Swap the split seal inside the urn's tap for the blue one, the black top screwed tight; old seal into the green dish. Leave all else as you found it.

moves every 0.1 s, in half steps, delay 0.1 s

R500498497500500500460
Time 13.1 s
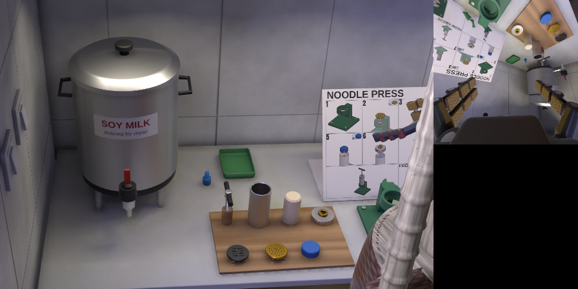C535 R609714582445560558430506429132e636573512

R485498496496496499460
R463498492487490500460
R436500488478482498500
R411504487474474498500
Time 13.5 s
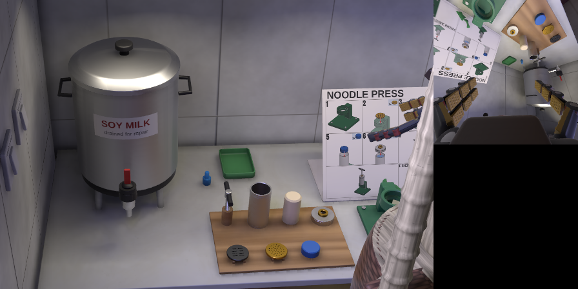C535 R604715581443564552434501425129e634572513

R395504485472472496460
R391506481472472493460
R391504481476472492465
R391506481482474491500
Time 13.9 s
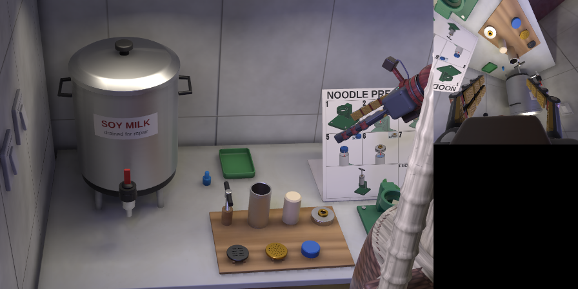C535 R582717578439575525449487415097e624569519

R392506482486476489500
R392506482489476489500
R392506482491478488500
R394508483494480488500
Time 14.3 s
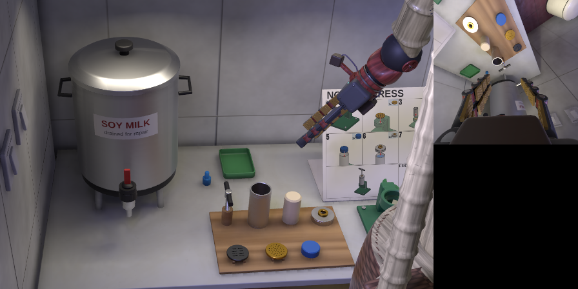C535 R559719575443582507463482409075e611568524

R395510485497480488500
R394512486500480487500
R394512486504480488500
R395512485507482488500
